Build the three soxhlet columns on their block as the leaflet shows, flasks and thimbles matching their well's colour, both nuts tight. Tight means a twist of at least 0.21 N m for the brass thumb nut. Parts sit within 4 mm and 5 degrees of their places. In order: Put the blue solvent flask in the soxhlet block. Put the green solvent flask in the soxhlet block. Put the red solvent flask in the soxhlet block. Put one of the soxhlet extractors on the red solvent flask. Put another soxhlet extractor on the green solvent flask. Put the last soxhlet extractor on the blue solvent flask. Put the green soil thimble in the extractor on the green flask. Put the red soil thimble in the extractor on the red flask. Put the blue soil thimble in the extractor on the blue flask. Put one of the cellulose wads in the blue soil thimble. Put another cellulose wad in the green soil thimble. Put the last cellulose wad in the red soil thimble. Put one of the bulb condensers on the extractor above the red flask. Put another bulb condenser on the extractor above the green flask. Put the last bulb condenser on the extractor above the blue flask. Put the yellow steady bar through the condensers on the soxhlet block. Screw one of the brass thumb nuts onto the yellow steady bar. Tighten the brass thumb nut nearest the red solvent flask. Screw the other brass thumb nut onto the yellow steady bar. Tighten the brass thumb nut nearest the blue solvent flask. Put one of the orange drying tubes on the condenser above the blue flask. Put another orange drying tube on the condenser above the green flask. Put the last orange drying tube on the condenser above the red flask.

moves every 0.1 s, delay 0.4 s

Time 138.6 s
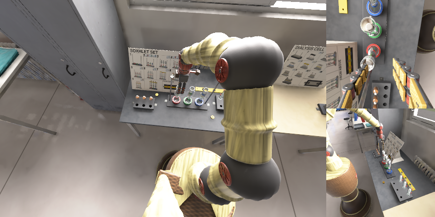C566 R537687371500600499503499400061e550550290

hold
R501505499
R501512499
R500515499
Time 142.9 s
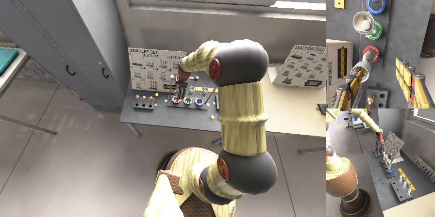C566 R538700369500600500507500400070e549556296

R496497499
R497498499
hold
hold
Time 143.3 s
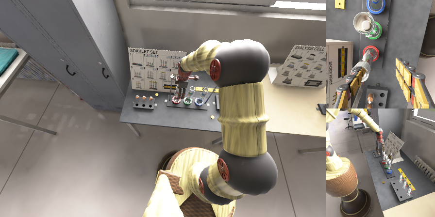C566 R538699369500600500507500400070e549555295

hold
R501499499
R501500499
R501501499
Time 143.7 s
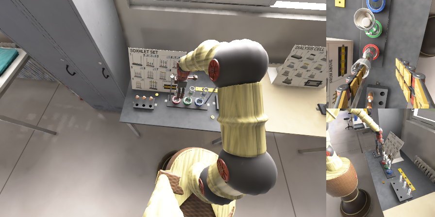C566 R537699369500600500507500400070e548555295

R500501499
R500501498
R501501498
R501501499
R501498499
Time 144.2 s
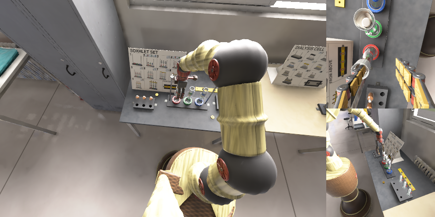C566 R537699369500600500507500400070e548555295

hold
hold
hold
hold
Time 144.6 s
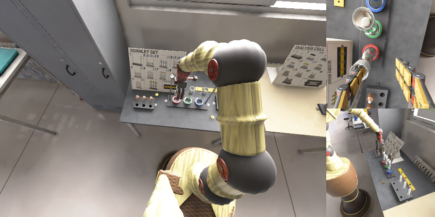C566 R537700369500600500507500400070e548556296

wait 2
R502498499
R503499499
R503499499
R503499498
R503498498
R503498498
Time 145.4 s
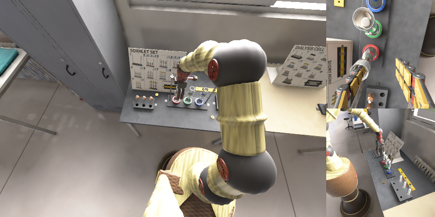C566 R537700369500600500507500400070e548556296

hold
hold
R501499499
hold
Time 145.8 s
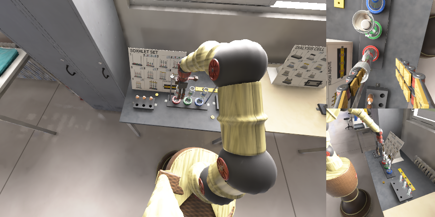C566 R538700369500600500507500400070e549556296

hold
hold
R500495499
R500493499
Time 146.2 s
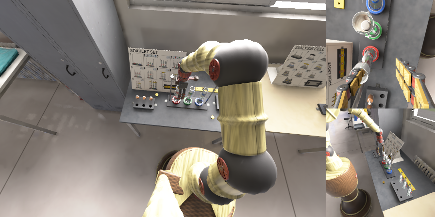C566 R538701369500600500507500400070e549556296

R500493499
R499495498
R496497498
R495498499
hold
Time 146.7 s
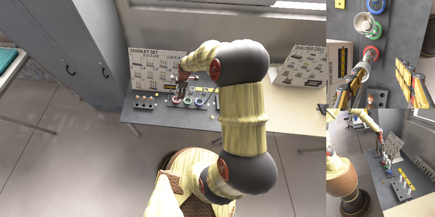C566 R538699369500600500507500400070e549555295

hold
hold
hold
hold
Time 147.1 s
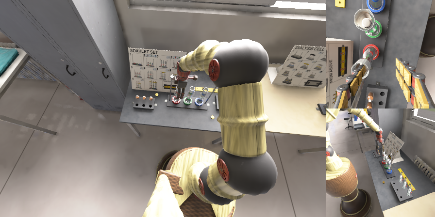C566 R537698369500600500507500400070e548555295

hold
R500500499
R500501499
R501502498
R501502498
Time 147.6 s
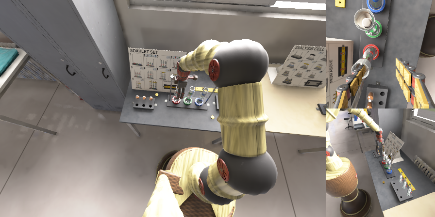C566 R537698369500600500507500400070e548555295

R501501499
R501501499
R501501499
R500501499
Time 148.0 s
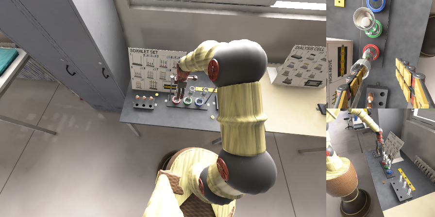C566 R537700369500600500507500400070e548555295

R500501499
R501501499
R501501499
hold
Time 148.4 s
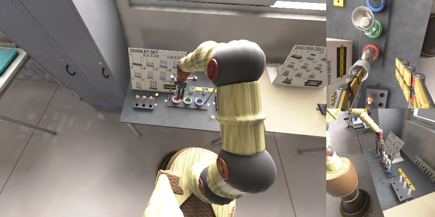C566 R537701369500600500507500400070e548556296

hold
hold
hold
hold
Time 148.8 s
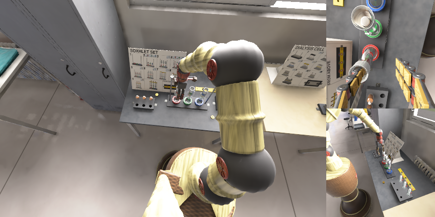C566 R537702369500600500507500400070e548557297

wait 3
R502485498
R502473498500500501512
R502468499
R503474499
R501482507
R500490513
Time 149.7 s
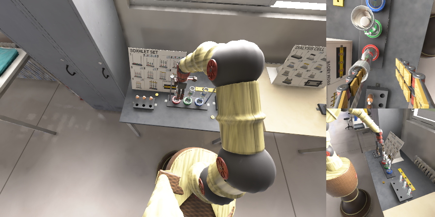C566 R537700369500600499507499400070e548556295

R500496510
hold
hold
hold
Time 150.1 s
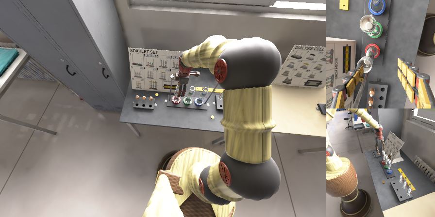C566 R537690371499600500507500400082e549551292

hold
R507492500500501500500
R515487502500504500468
R529488504500512500500
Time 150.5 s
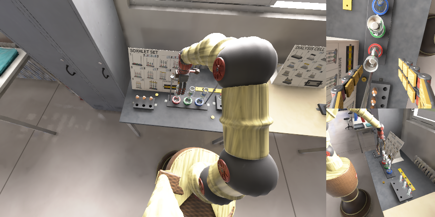C566 R537689373499600499507500400082e550552292

R540495506500520500500
R547499509500524500500
R550500512500526499500
R550500513500526499500
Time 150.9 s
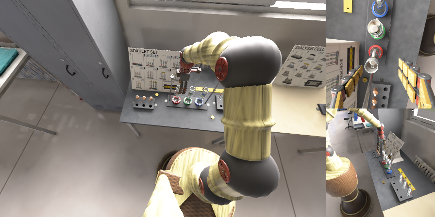C566 R540686374499600500504500400082e551551292

R549500512500526499500
R550500512500526499500
R550500513500526499500
R550500512500527499500
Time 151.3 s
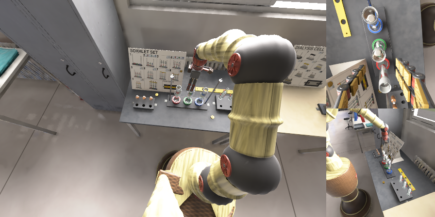C566 R559686378499600499471499404065e559552294

R550500511501527499500
R551500508501526499500
R551500506501526499500
R551503503500526499500
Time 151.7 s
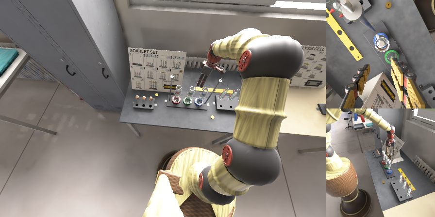C566 R580687384499600499436499423050e568556299

R551505500500526499500
R550506497500526499500
R549506494501526499500
R545509490501523500500
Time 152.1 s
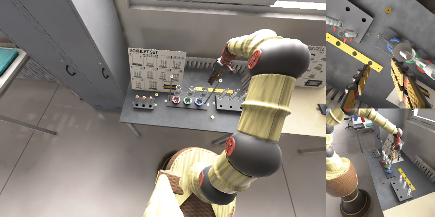C566 R601687388499600500411499454050e578561303

R537512489501518500500
R524516492500510499500
R511517496
R503511498500500499500
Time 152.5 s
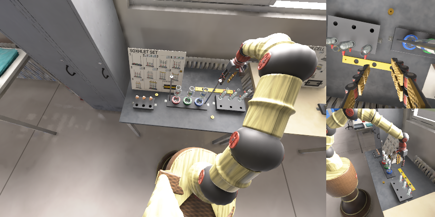C566 R623691388499600499400499492050e588566304

hold
hold
hold
hold
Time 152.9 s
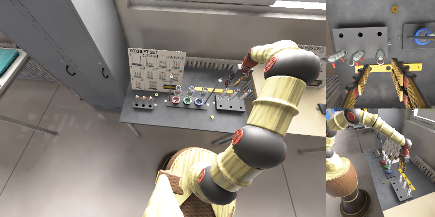C566 R634698385499600499400499510050e595571306

hold
R499499500
R498499500
hold
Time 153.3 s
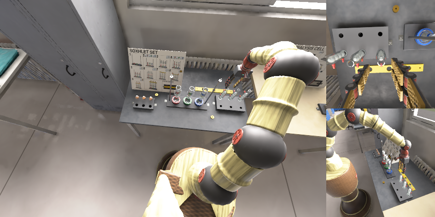C566 R634699385500600500400500509050e595571306

hold
hold
R500508498500500500486
R500517498
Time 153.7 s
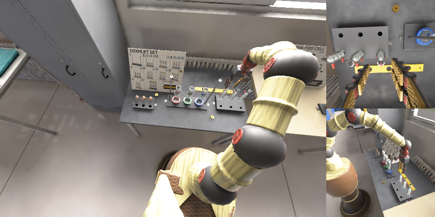C566 R634699385500600500400500509050e595571306

R500523498
R501522499
R500519498
R499513499
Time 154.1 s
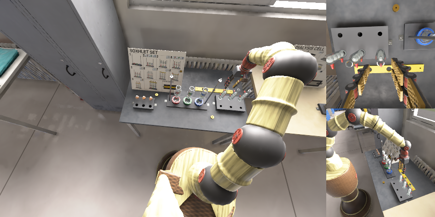C566 R634702385500600499400500509050e595572307

R499506499
hold
hold
R500498499501501500479
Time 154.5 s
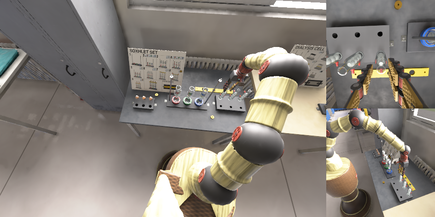C566 R634711385499600499400500509036e597577309

hold
R500498499500500500500
hold
hold
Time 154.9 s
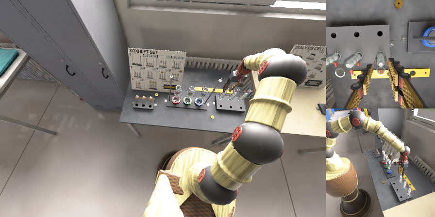C566 R634712385500600500400500510036e597578310

hold
hold
hold
R499498499500500500495
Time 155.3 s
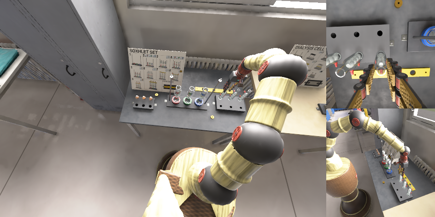C566 R634712385500600500400500510024e597578310

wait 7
R500497498
hold
hold
hold
R499485499
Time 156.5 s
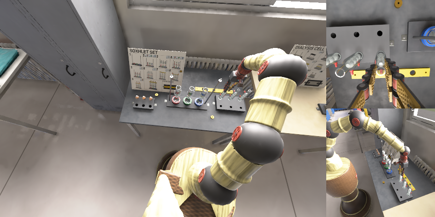C566 R634712385500600500400500510019e597578310

R498471499
R493457499
R484454498
R471456500
R460463501
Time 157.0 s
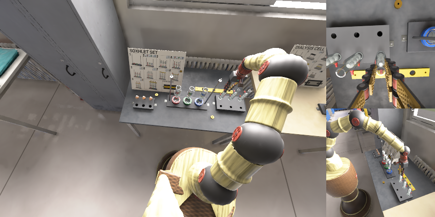C566 R634711384500600500400500510019e596577309

R456467503
R455468503
R455468504
R456468504
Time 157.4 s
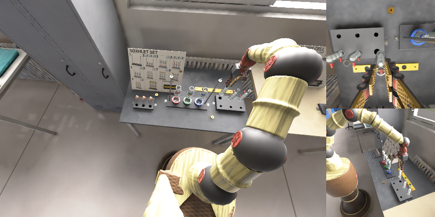C566 R627693385500600500400500510019e590566303

R456468504
R456469504
R456468504
R456468504
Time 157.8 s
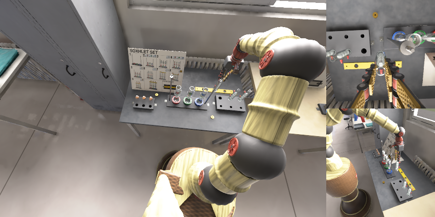C566 R609679386500600500400500510019e580557299

R456468503
R456468501
R455470498
R454473496
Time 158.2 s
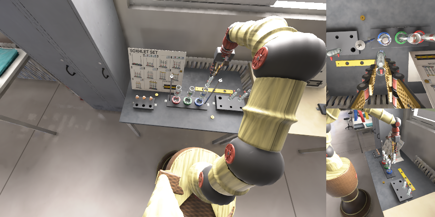C566 R590666388500600500400500510019e571551295

R452479493
R451483490
R451487486
R454491483
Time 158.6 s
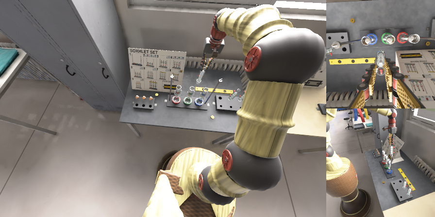C566 R570654389500600500400500510019e562546290

R463500484
R474509486
R487517491
R496516496
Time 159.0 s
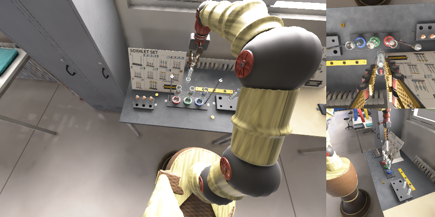C566 R549647386501600500400501510019e555543285

R500510498
hold
R500497498
hold
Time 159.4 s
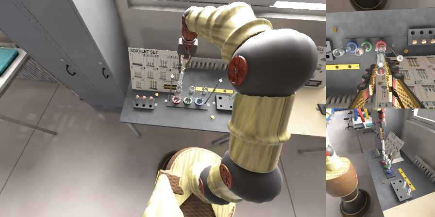C566 R537650381500600500400500510019e551542283

hold
hold
R502499499
hold
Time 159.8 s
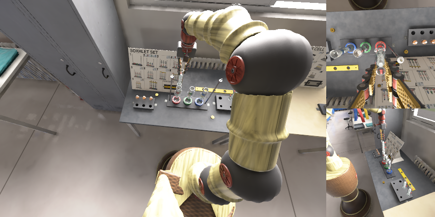C566 R537653380500600500400500510019e551543283

hold
hold
hold
R501499499
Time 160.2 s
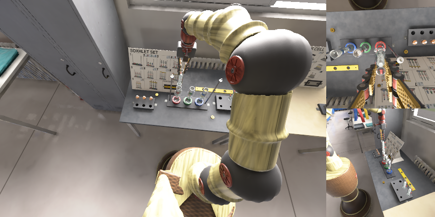C566 R537653380500600500400500510019e551543284

R501500498
R501502498
R501503498
R501503498
R501503499
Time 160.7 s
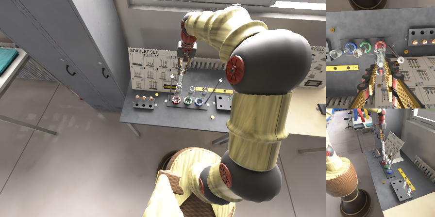C566 R537654380500600500400500510019e551543284

R501503499
R501504499
R501504498
R500503498
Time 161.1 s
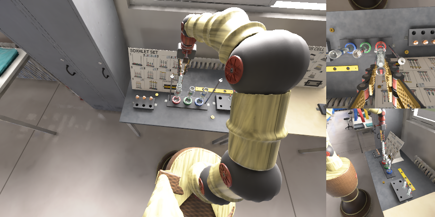C566 R537656380500600500400500510019e551543284

R500503498
R501503499
R501504499
R501503499
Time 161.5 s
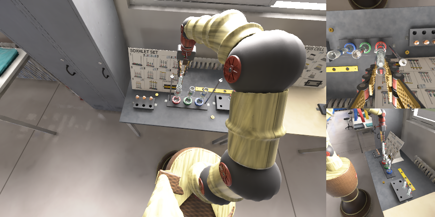C566 R537658380500600499400500510019e551544285

R501503498
R501503498
R501504498
hold
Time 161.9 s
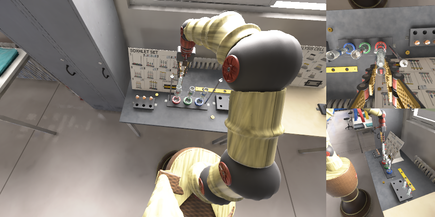C566 R537661380500600499400500510019e551545286

R501498498
hold
hold
hold
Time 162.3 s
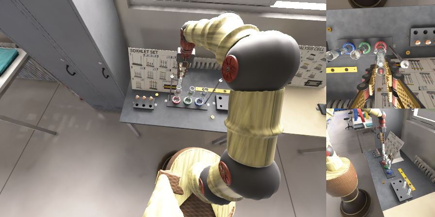C566 R537662381500600500400500510019e550545287

hold
hold
R500498498500500500515
R500498499500500500511
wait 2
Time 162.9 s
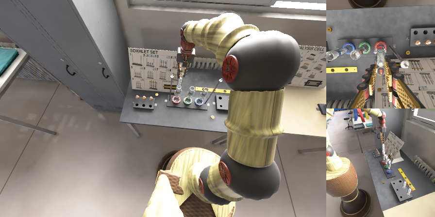C566 R537662380500600500400500510019e551545287

hold
hold
hold
hold
R502486498
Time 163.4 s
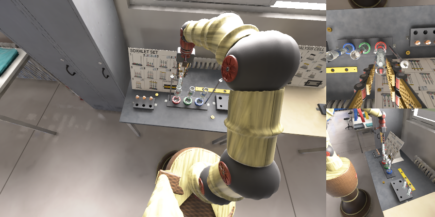C566 R537662380500600500400500510030e550545287

R504475498
R513471499
R525476499500500500520
R538486502
R547497504
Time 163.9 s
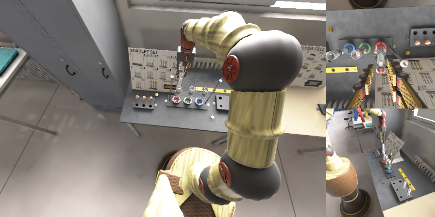C566 R537659380500600500400500510030e551545286

R551506505
R551511505
R549515505
R548517505
